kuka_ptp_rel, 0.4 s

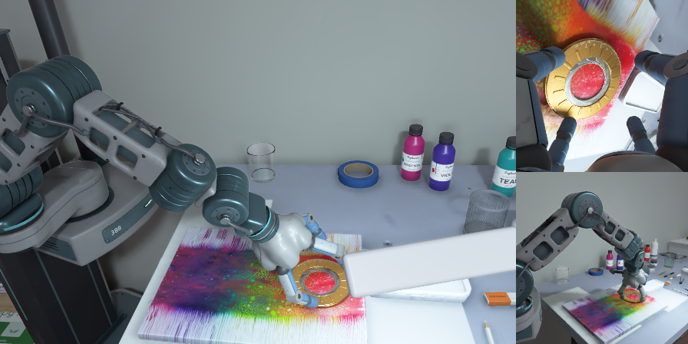R joints 78 -86 43 90 -24 17 16, 618 43 67, 38 45 -81, 91 -1 41, 112, tips 0 -68 158, 63 0 159, 0 63 159, -64 0 159. Torso joints 506. Camera 824 -513 634, -42 75 -51, 89 44 -8

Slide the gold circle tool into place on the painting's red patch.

PTP_REL {A1 -1.75, A2 1.00, A3 0.80, A4 -1.50, A5 0.32, A6 0.43, A7 0.79}
GRIP(121.4)
SET_thumb({thumb_x 0.0, thumb_y -6.9, thumb_z -0.4})
SET_index({index_x 10.2, index_y 0.0, index_z -0.2})
SET_middle({middle_x 0.0, middle_y 10.2, middle_z -0.2})
SET_ring({ring_x -10.9, ring_y 0.0, ring_z -0.4})
